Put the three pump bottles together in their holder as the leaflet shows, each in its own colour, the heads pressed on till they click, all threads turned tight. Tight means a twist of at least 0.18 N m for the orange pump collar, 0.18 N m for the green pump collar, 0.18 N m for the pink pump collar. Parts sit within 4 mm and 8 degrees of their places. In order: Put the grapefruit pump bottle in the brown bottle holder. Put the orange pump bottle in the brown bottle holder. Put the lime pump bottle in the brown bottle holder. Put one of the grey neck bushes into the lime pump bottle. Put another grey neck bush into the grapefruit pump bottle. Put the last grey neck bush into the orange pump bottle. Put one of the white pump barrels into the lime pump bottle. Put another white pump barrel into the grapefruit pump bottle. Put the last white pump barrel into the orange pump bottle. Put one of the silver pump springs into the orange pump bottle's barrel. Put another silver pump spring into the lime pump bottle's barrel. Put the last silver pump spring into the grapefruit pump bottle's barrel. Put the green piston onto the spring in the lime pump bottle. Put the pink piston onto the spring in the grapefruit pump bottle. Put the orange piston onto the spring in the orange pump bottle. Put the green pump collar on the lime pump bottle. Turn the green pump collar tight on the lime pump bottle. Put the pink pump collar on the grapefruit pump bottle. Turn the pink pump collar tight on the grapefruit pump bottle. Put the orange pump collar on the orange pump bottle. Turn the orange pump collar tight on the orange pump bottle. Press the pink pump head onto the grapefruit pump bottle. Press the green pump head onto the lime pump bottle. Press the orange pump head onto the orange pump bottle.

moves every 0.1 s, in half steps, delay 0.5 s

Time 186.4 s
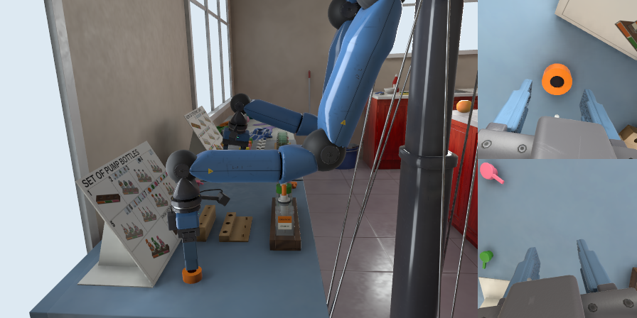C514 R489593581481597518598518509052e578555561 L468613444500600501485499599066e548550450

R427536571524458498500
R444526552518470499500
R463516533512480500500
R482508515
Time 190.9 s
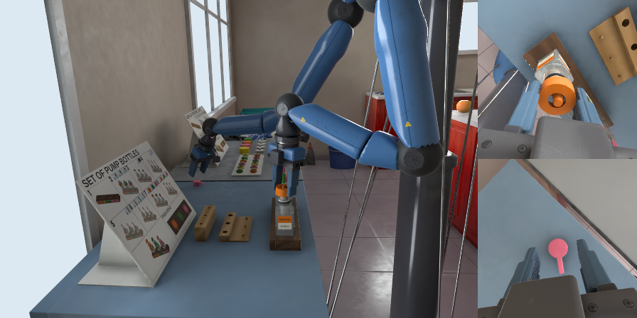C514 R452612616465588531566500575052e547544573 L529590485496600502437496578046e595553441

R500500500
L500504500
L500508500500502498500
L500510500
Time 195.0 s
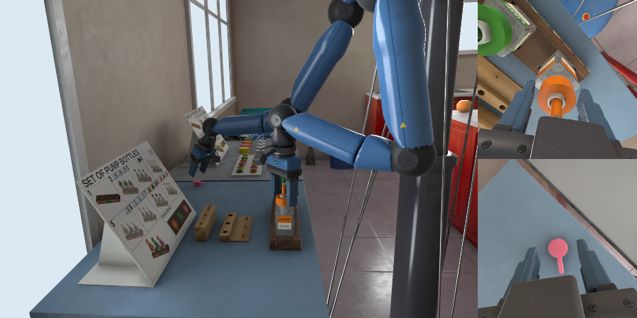C514 R452612616465588531566500575052e547544573 L529595485501600501566500425059e594553441

L500500500500392500500
L500500500500392500500
L500498500500392500500
L500498500500392500500
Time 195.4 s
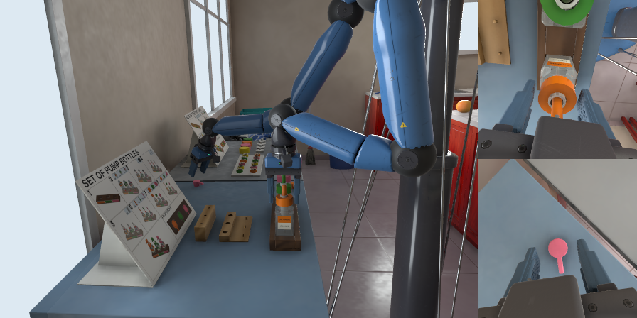C514 R452612616465588531566500575052e547544573 L529595485500600500600500499059e594553442

L502500500500392500500
L502500500500392498500
L500500500500392498500
L500500500500392500500
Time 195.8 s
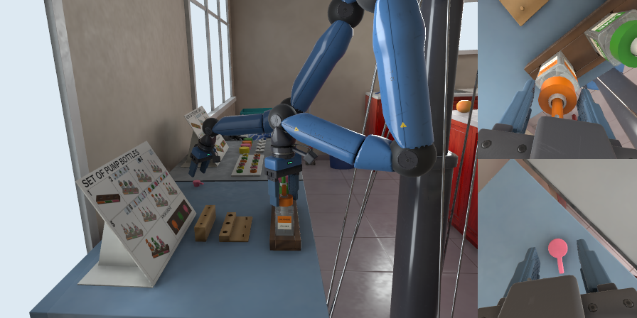C514 R452612616465588531566500575052e547544573 L529595485500600501568499574059e594553441

L500500500500392500500
L500500500500392500500
L500500500500392500500
L500498500500392498500
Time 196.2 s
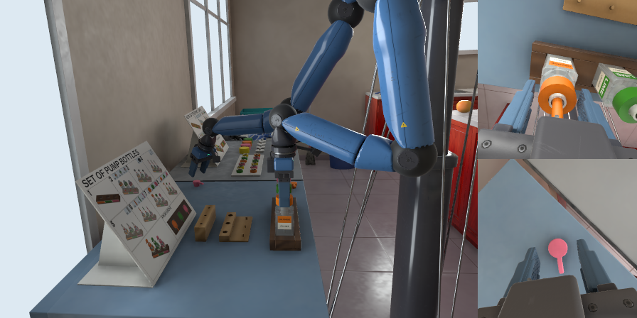C514 R452612616465588531566500575052e547544573 L529595485500600501491499600059e594553441

L500498500500392498473
L500500500498392500500
L502500500498400500500
L502500500500438500500
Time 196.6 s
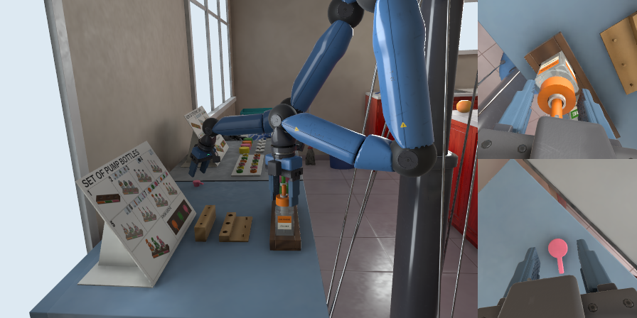C514 R452612616465588531566500575052e547544573 L529595485500600500420500560059e594553441

L500500500500478500500
hold
hold
hold
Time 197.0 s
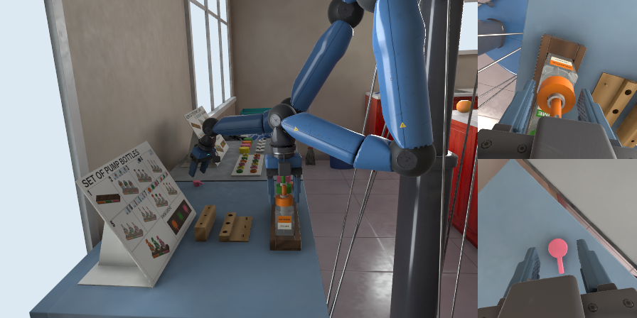C514 R452612616465588531566500575052e547544573 L529595485500600500400500492059e593553442

hold
L500500500500546500500
L500500500502594500500
L500500500502608500500
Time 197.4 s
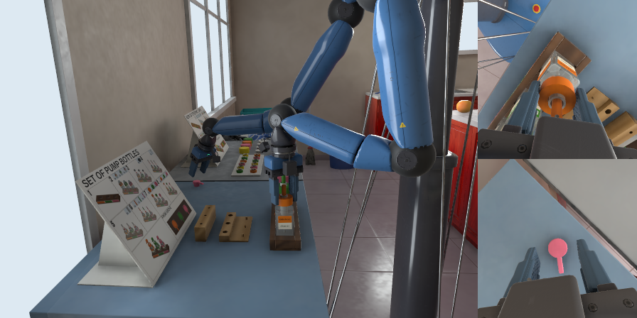C514 R452612616465588531566500575052e547544573 L529595485501600500407500464046e593553442

L500500500500608502500
L500500500500608502500
L500500500500608500500
L500500500500608500500
L500500500500608500500
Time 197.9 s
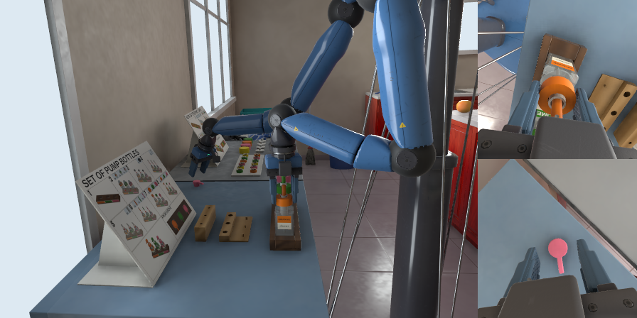C514 R452612616465588531566500575052e547544573 L529595485501600500402501520046e593553442

L500500500500608500500
L500500500500608500500
L500500500500608500500
L500500500500608500500
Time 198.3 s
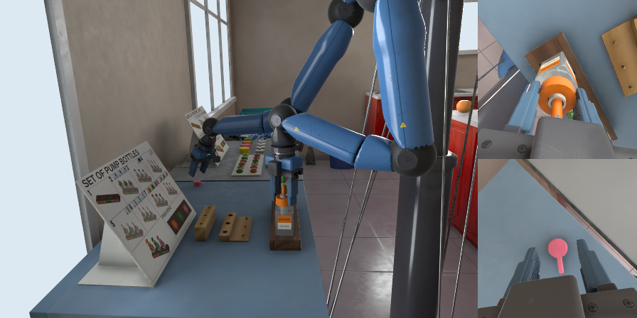C514 R452612616465588531566500575052e547544573 L529595485500600500449500586046e594553441

L500500500500610500500
L500500500502608500500
L500500498502608500500
L500500500500608500500
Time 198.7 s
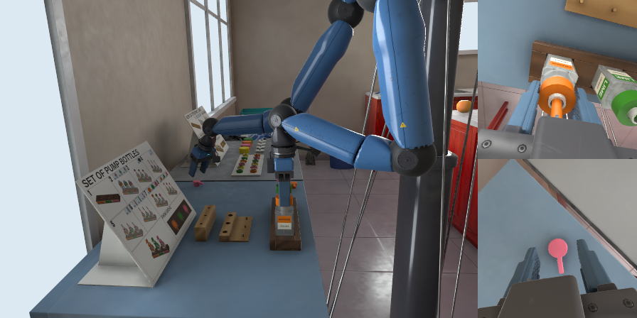C514 R452612616465588531566500575052e547544573 L529595485500600500529500596046e594553441

L500500500500608502500
L500500500500610502500
L500500500500608500500
L500500500500608500500
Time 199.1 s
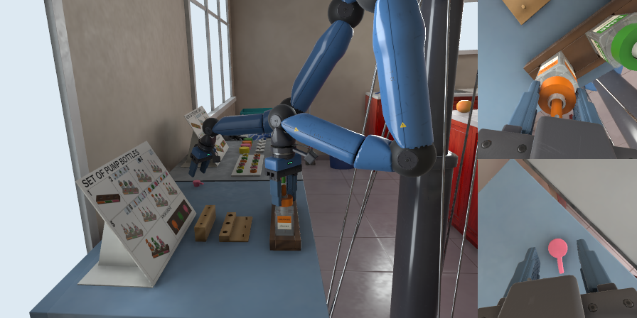C514 R452612616465588531566500575052e547544573 L529595485501600501590499543046e594553442

L500500498500608500500
L500500498500608502500
L500500500500608502500
L500500500500608500513
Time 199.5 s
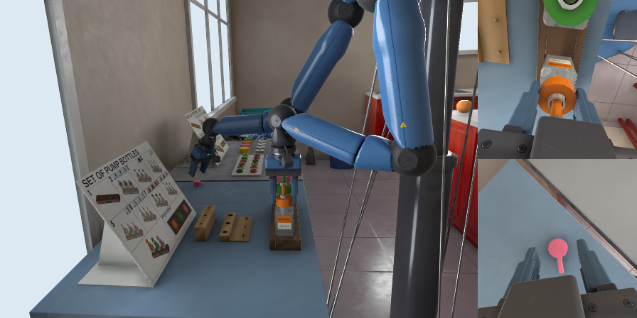C514 R452612616465588531566500575052e547544573 L529596485501600500592499462046e593553442

L500500500500608500500
L500500500502602500500
L500500500500562500500
L500500500500520502500
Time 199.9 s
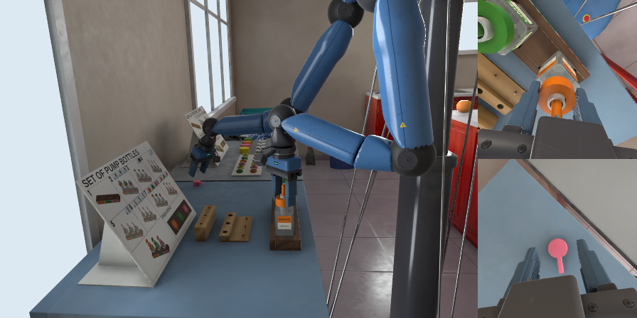C514 R452612616465588531566500575052e547544573 L529596485501600500534500406046e594553441

hold
L500500500500500500500
hold
hold
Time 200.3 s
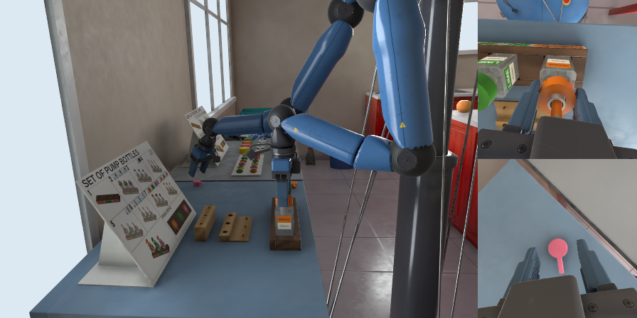C514 R452612616465588531566500575052e547544573 L529596485501600500469500405046e593553442

hold
L500500500500454500500
L500500498500408500500
L500498498500392500500
